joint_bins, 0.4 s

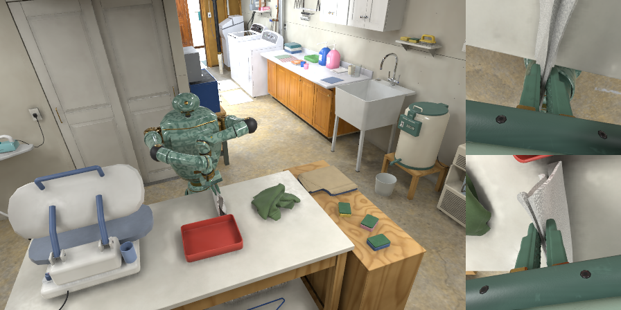R joints 106 -1 -98 55 -98 91 -153, 570 60 160, 0 24 -97, 0 -97 -24, 9. L joints 118 20 -102 118 136 -101 126, 368 64 160, 0 12 -99, 1 -99 -12, 9. Torso joints 309. Base. Camera 1869 -99 1162, -84 17 -51, 25 97 -8

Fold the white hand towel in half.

120 151 128 153 126 116 133 17 120 102 122 110 121 132 134 18 128 128 128 128
